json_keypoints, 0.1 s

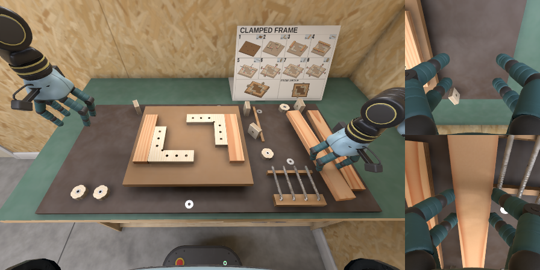R 378 -377 74, 0 0 -100, -9 100 0, 39, tips 19 -26 130, 19 28 131, -19 28 131, -19 -27 131. L 449 346 197, 0 0 -100, 0 100 0, 57, tips 19 37 131, 19 -36 131, -19 -37 131, -19 36 131. Base. Head 0 52. Camera 128 -1 528, 61 0 -79, 0 -100 0
{"right": {"points": [378.5, -377.3, 194.1, 380.7, -406.7, 74.1, 375.2, -348.2, 74.1], "thumb": [18.6, -26.5, 130.4], "index": [18.6, 28.4, 130.8], "middle": [-18.6, 28.4, 131.0], "ring": [-18.6, -26.7, 130.8]}, "left": {"points": [448.6, 346.1, 316.7, 448.6, 384.7, 196.7, 448.4, 307.9, 196.6], "thumb": [18.6, 36.9, 131.2], "index": [18.6, -36.1, 130.9], "middle": [-18.6, -36.6, 131.0], "ring": [-18.6, 36.4, 130.8]}, "base": [0.0, 0.0, 0.000], "head": [-0.001, 0.907]}

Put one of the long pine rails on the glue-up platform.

{"right": {"points": [373.6, -320.6, 234.5, 381.2, -341.3, 114.6, 367.1, -300.0, 114.5], "thumb": [18.6, -9.4, 125.4], "index": [18.6, 0.4, 120.8], "middle": [-18.6, 0.3, 121.0], "ring": [-18.6, -0.7, 120.8]}, "left": {"points": [448.8, 346.5, 316.4, 448.8, 385.3, 196.5, 448.6, 307.9, 196.4], "index": [18.6, -36.3, 130.9], "middle": [-18.6, -37.3, 131.0]}, "head": [0.001, 0.908]}
